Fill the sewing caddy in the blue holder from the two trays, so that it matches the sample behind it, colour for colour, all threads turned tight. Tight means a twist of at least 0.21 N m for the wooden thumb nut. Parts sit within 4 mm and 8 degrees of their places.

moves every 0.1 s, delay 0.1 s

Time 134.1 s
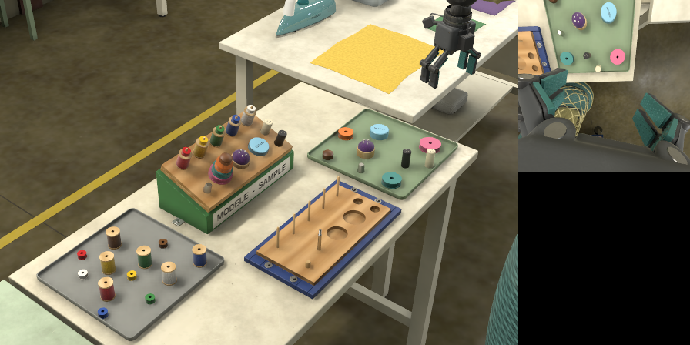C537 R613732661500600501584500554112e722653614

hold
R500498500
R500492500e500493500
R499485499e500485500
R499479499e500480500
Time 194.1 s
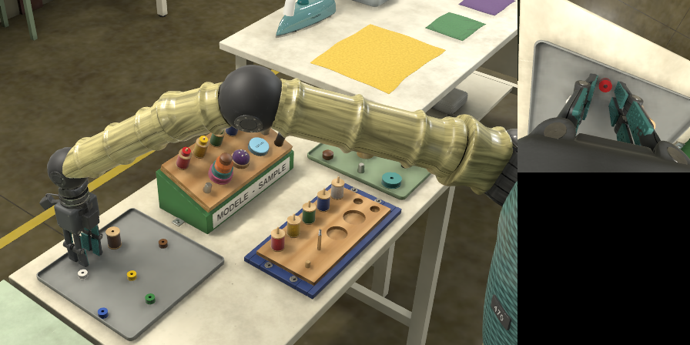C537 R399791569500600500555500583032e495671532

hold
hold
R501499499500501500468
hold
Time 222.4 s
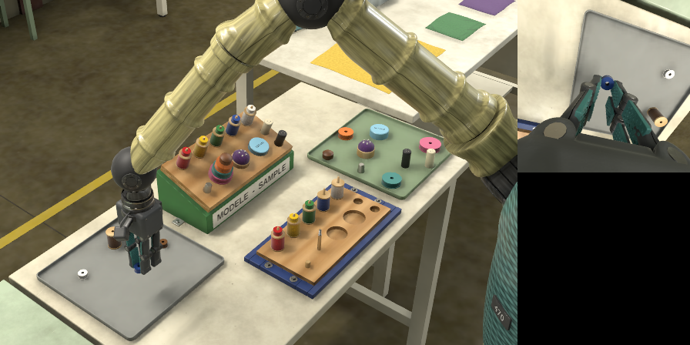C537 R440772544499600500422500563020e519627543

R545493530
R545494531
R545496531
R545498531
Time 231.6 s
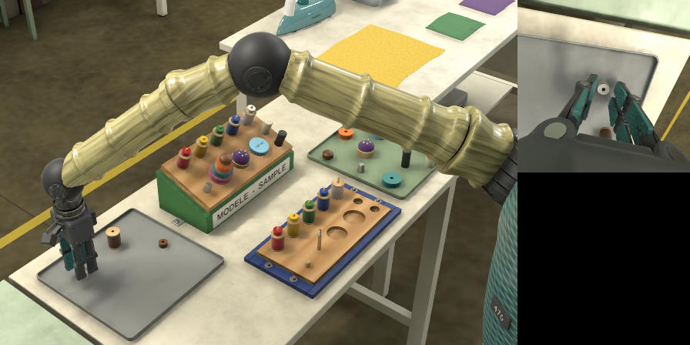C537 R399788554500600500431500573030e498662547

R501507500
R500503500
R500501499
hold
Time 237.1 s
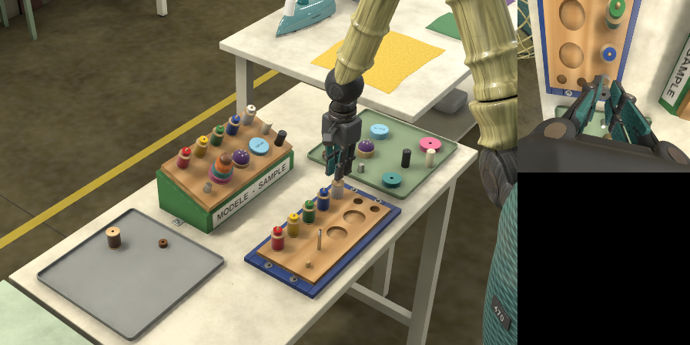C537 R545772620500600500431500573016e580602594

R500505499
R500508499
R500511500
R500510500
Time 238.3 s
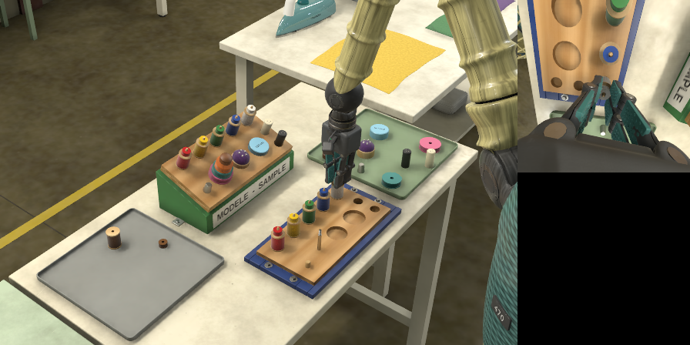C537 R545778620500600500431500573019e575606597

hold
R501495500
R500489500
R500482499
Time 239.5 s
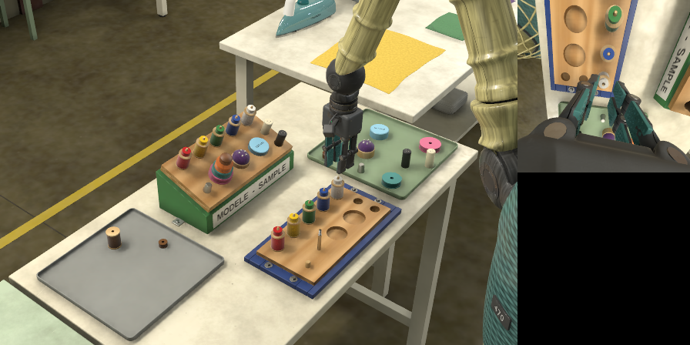C537 R545766620500600500431499573027e580598587

R500499500 B498500496
B492500484
B485501467
R505499501 B479501453
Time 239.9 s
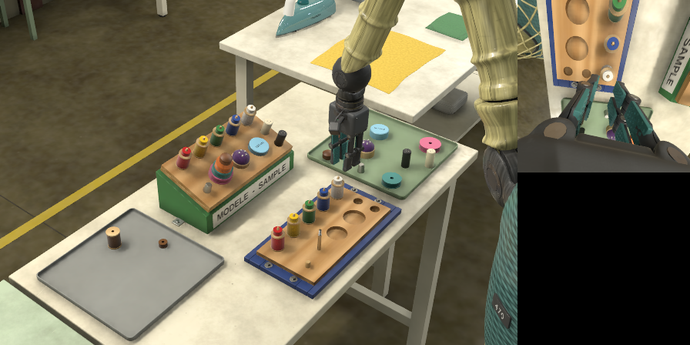C537 R551766624500600500434500575027e584598588

B474501444
B471502439
B471502438
R501500500 B474501445
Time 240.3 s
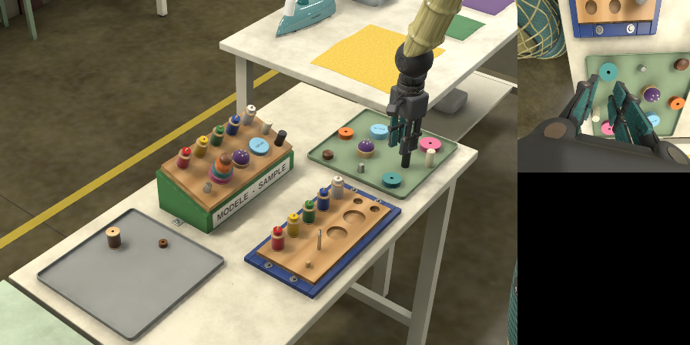C537 R591766641500600500449500586027e614598600

B478501455
R498499499500500500500 B485501468
R498499499 B493500486
R496500498
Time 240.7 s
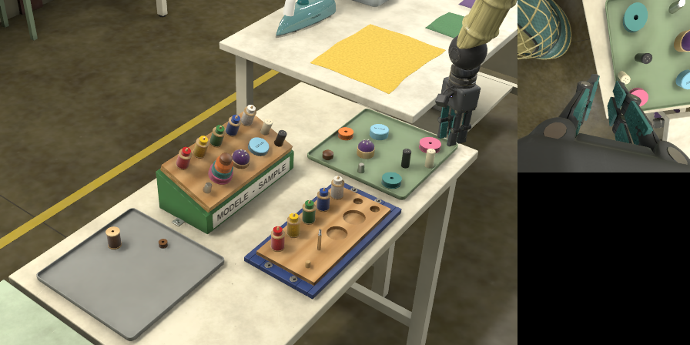C537 R619765648499600500459499591027e641598605

hold
hold
R502499500
hold
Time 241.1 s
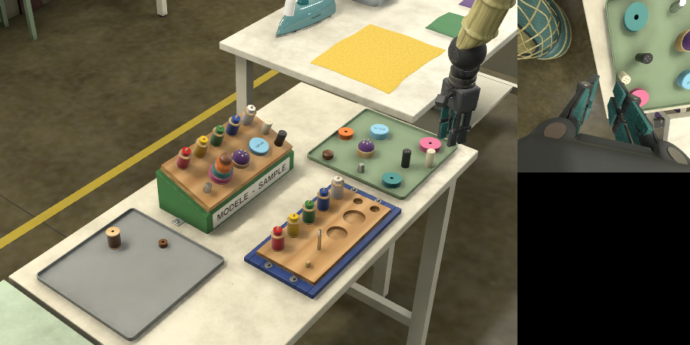C537 R618766648499600500459500591027e641598605

hold
hold
hold
hold
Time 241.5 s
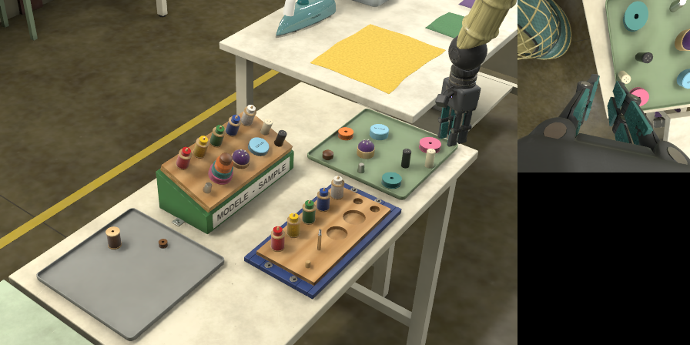C537 R618766648499600500459500591027e641598605

R496497504
R492494509500499500500
R486494516500498500500e491502500
R480495522500497500508e481505502
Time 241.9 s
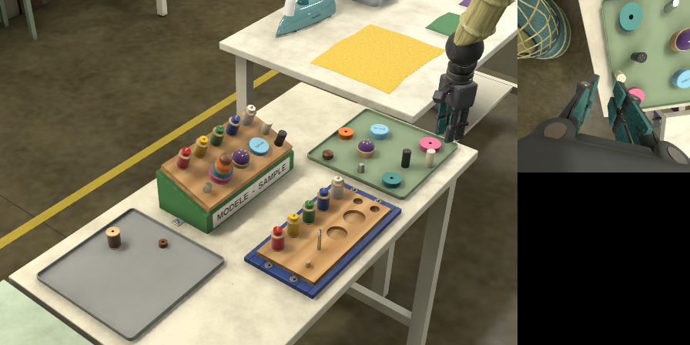C537 R616764651499600500458500591027e641598605

R473496530500496500500e480508508
R469498536500496500519e484512515
R468499539500495500500
R468500539501495500512
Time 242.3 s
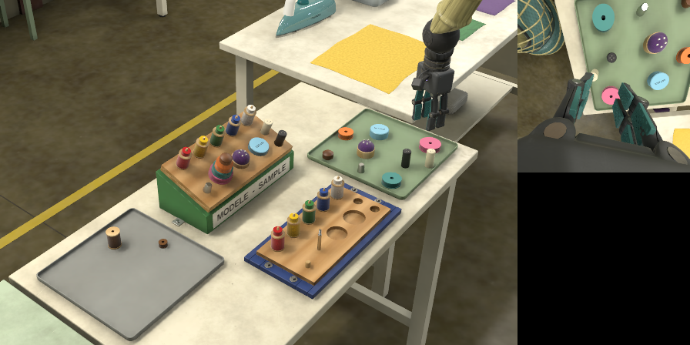C537 R604763665500600500453500588046e633602608

R467503538501496500500
R467507537500496500507
R470513535501495501500
R473519532501496501500
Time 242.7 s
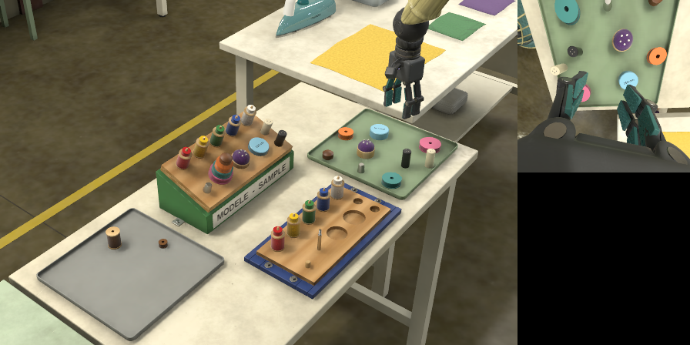C537 R589765682501600499447501585063e626610618

R480523523501497501500
R487525515501497500500
R494522508501497500500
R498516502501498501500
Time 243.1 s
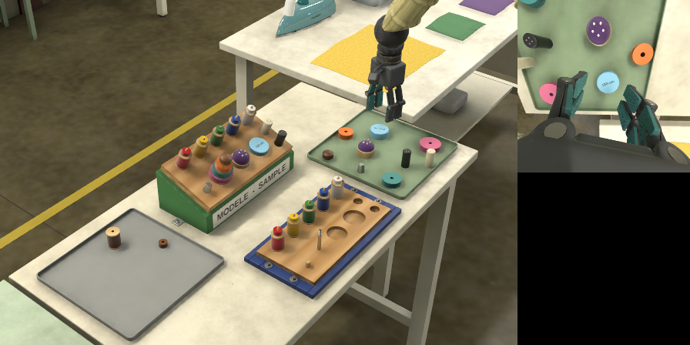C537 R581775692501600500442501582063e620622628

R500510499
R500505499
R500502499
hold
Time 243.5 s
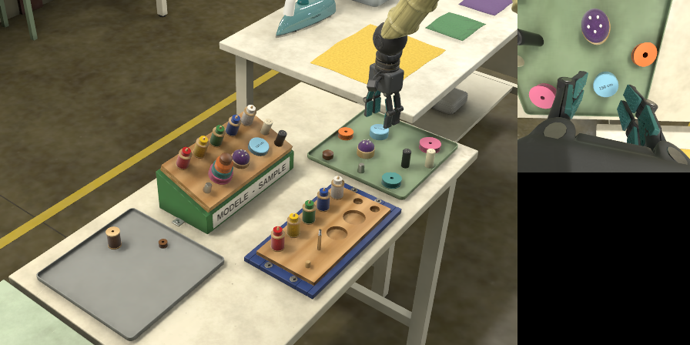C537 R581780692500600500441500581063e619625632

hold
hold
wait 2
R501499499
hold
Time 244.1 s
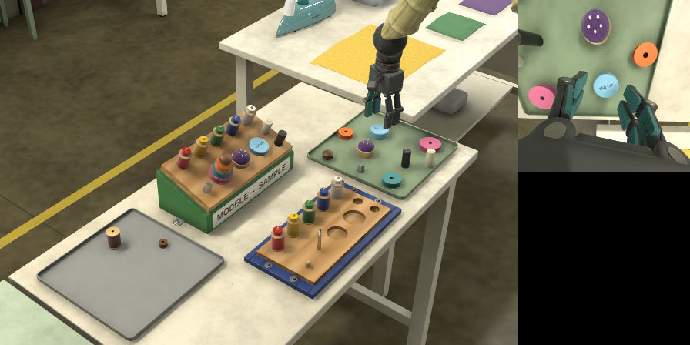C537 R581780692500600500441500581063e619625632

hold
hold
R499501502
R498505503
R498512503
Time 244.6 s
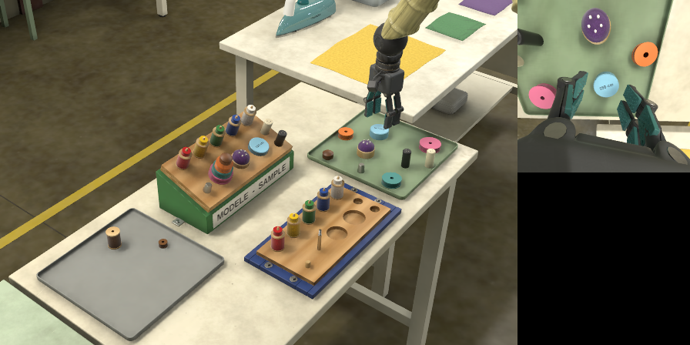C537 R581780692500600501441499581063e619626632

R499518501
R499518500
R500513500
R500507499
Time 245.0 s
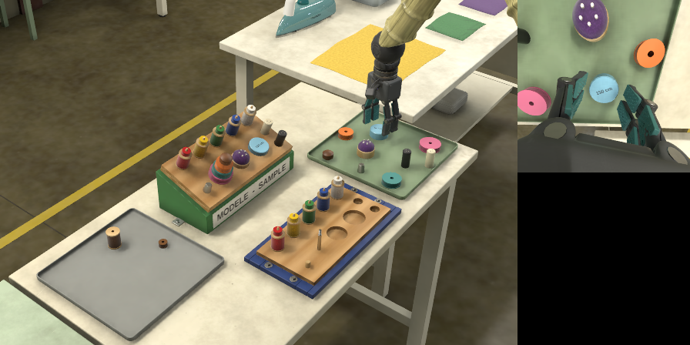C537 R580787693500600500441500581063e617631635

R500503499
R500501499
hold
R501499499500499500460
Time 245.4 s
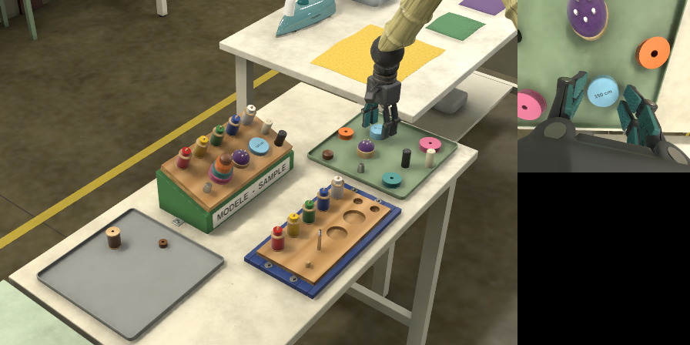C537 R580789694500600500441500581063e617632637

R501499499500499500460e497500498
R500499499500500500460e496500498
R500499499500501500490
R500498500500501500490
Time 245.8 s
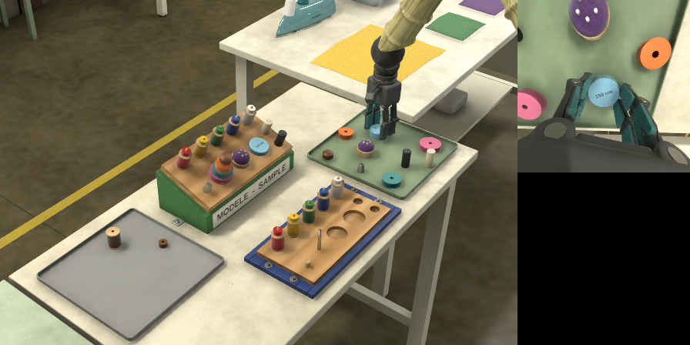C537 R580789693500600500441500581047e616632636

R500494500500501500490
R500488498500502500500
R499482494500506500500
R498478490500511500500
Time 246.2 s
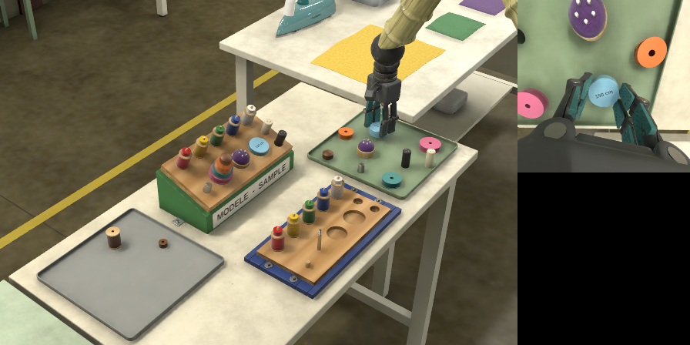C537 R580787694500600500443500582047e616630635

R495476482500515500500
R493477474500517499500
R491481469500518499500
R491486467500518500500
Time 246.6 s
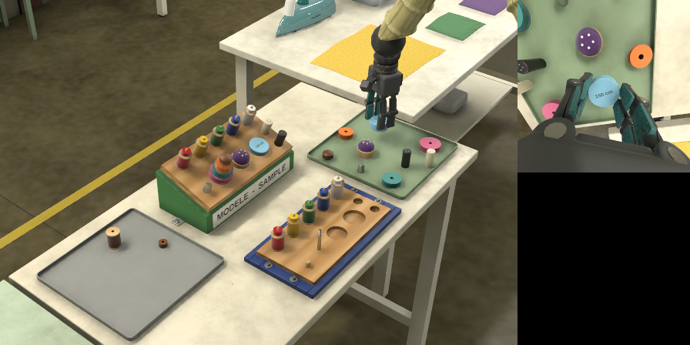C537 R578778687500600500461500592047e613622625

R491490467500518500500
R491492467500518500500
R491495467499518500500
R490496466499518500500
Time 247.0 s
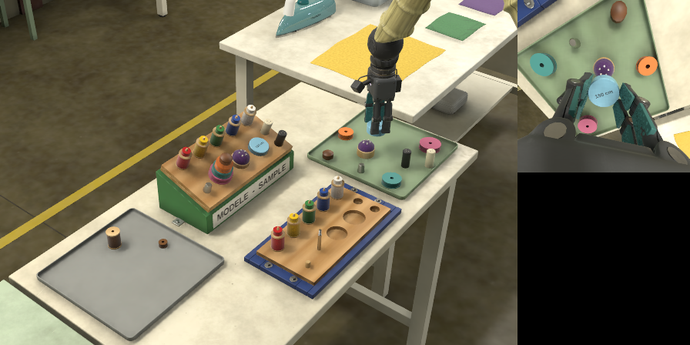C537 R574773672500600501489499599047e605615612

R491496465500518500500e479493469
R491496464500518500500
R490498464500518500500
R491499465500518500500
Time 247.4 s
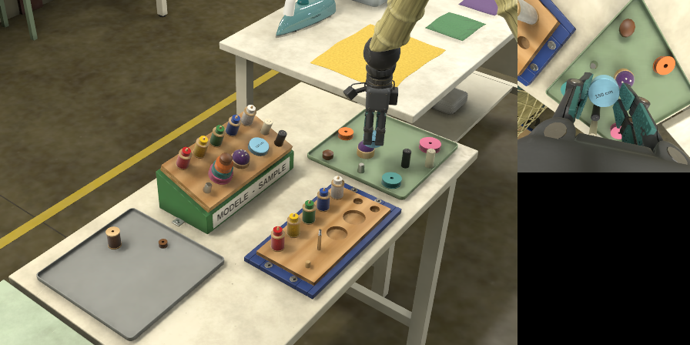C537 R570771657500600501517499599047e596612599

R491499466499518500500
R490499465499518500500
R491499465500518500500
R491499465500518500500
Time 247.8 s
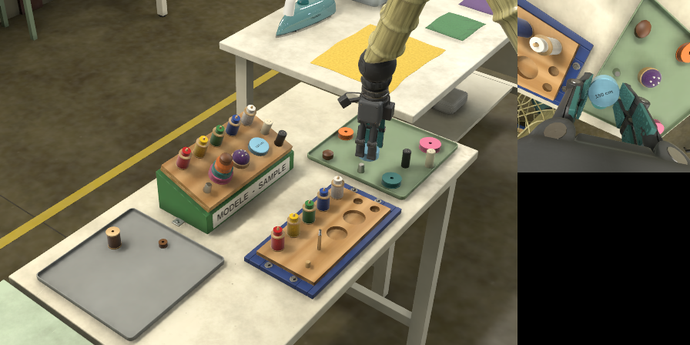C537 R565771641500600500544500590047e589610585

R491500465500518500500
R490500466500518500500e485500466
R490499466499518500500e486501465
R491500465499518500500e488501465
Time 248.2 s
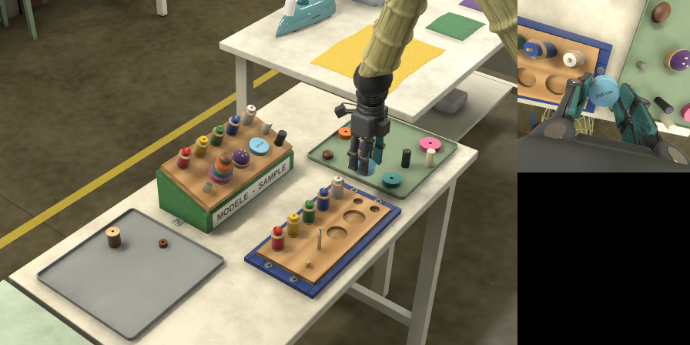C537 R561771626500600501567499574047e582609570

R491502465500518501500e489502465
R491504466500518501500e489504466
R491508468500518500500e488506472
R492512471499517500500e487509478
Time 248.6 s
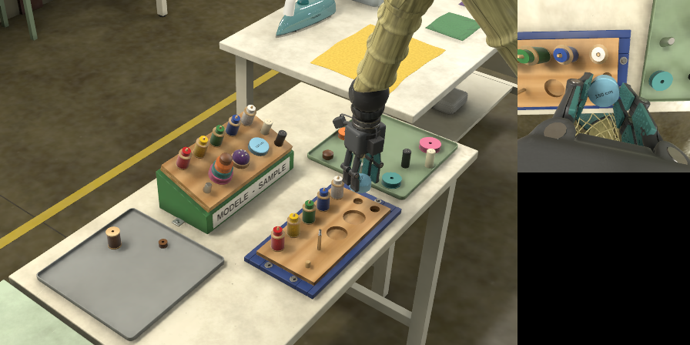C537 R557772610500600501585500552047e576610554

R494516478499515500500e488510488
R496517486500512500500e489510498
R498515493500509500500e491508504
R499512497500506501500e493507507
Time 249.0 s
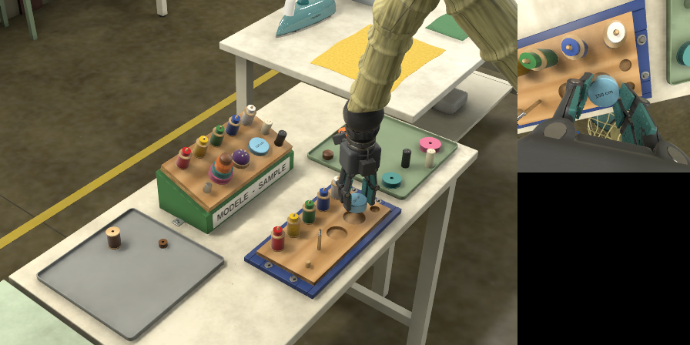C537 R554779600501600501595499531047e571615547

R500507499500504501500e496504505
R500503500500502500500e498502503
R500501499500501500500
hold
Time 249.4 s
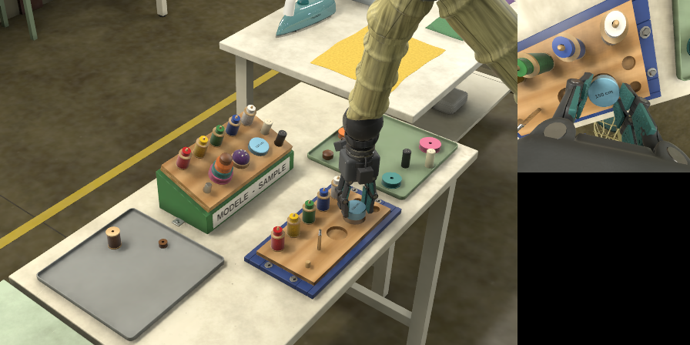C537 R553783600500600500597500524047e568617549

hold
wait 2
R500500501
hold
R501500500
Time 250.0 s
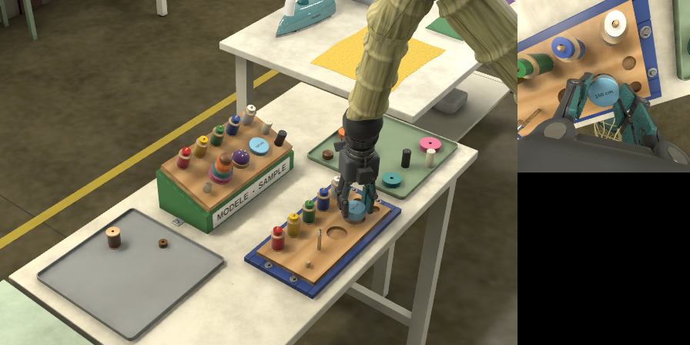C537 R553783600500600500597500524047e568617549

hold
hold
hold
R500503499
R499505499
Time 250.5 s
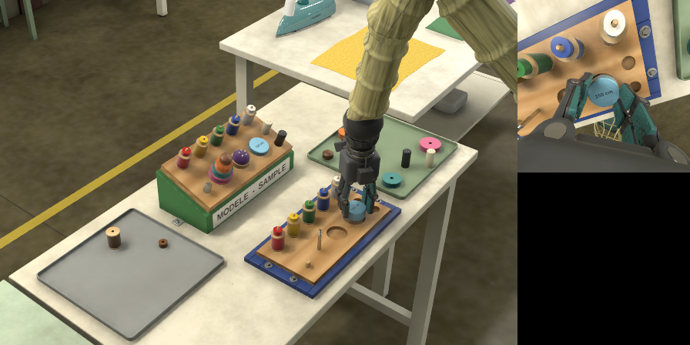C537 R554783600500600500597500524047e568617549

R499506499
R500505499499500501500
R501506499
R501506500500500500500
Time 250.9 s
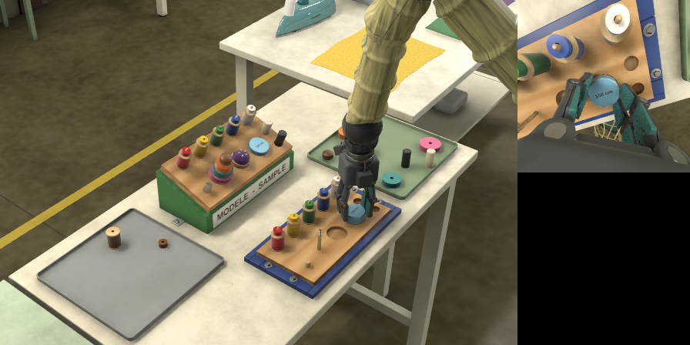C537 R553786599499600500597501524047e568618553

R500505500
hold
hold
R500501500
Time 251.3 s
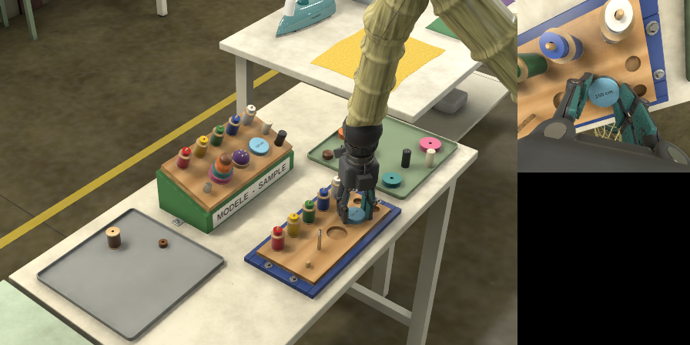C537 R553788599500600500597500524047e567619555

hold
hold
R500501500500500500511
hold
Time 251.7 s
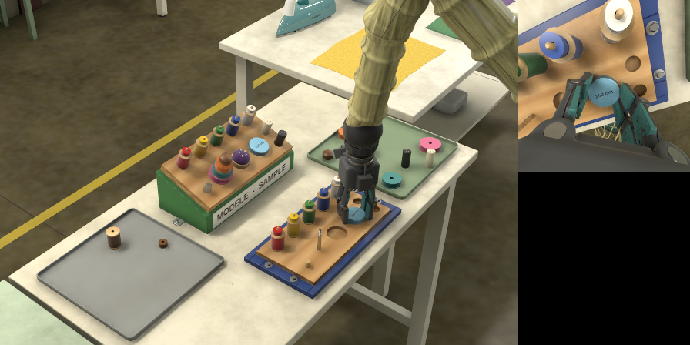C537 R553788599499600500597501524047e567619555

hold
hold
R500495499
R500489500
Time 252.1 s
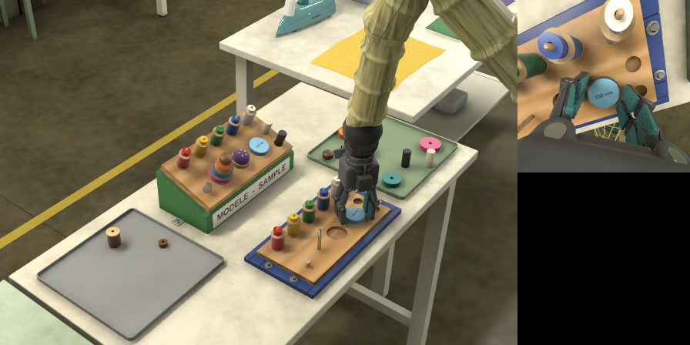C537 R553788599499600500597501524058e567619556

R503484503500498500500
R509480508500495500500
R517479517500492500500e516486503
R525482527500490500500
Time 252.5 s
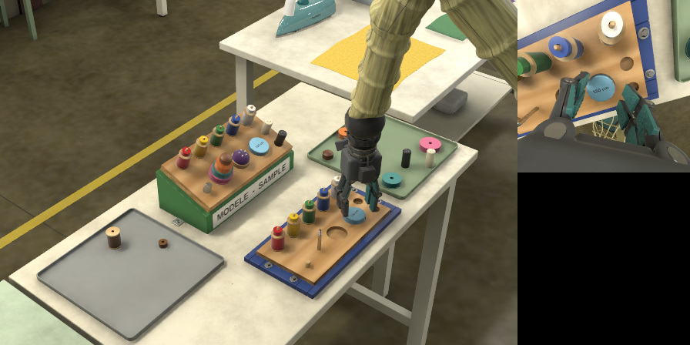C537 R555781601499600500596501527058e571615553

R531488532500489500493
R533492535500488499500
R534495535500488499491
R533497534501488500500
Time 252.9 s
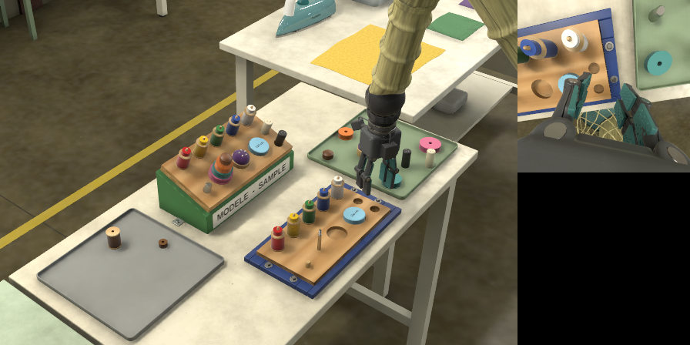C537 R568775615499600499590501543051e581609565

R533498535501488500494
R534499536501489499500
R534500535501489499495
R533501535501488499500e521501532
